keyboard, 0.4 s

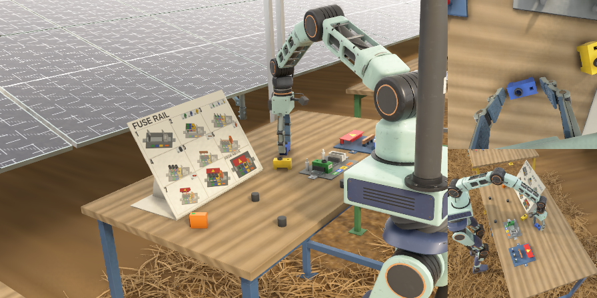R 169 607 1778, -1 100 0, -33 -1 -95, 80. Base. Camera 1491, -3 32 95, 100 8 0

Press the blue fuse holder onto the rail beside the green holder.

> f1 x40
